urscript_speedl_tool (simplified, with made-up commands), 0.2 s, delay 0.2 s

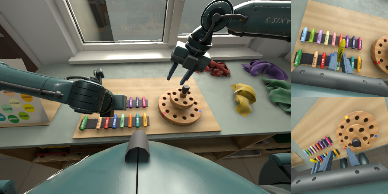R 117 269 328, -25 97 4, 94 25 -24, 44. L -115 352 265, 4 85 53, 100 -2 -3, 14. Base. Head -3 49. Camera 466, 0 75 66, 100 0 0

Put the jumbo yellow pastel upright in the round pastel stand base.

right: speedl(in_tool([0.005, -0.057, 0.019, 0.27, -0.71, -1.73]), a=5)
right: rq_move(154)
left: speedl(in_tool([0.078, 0.137, -0.011, -0.09, 0.56, 0.09]), a=5)
left: rq_move(233)
set_base([0.000, 0.000, 0.00])
set_head([0.00, 0.00])
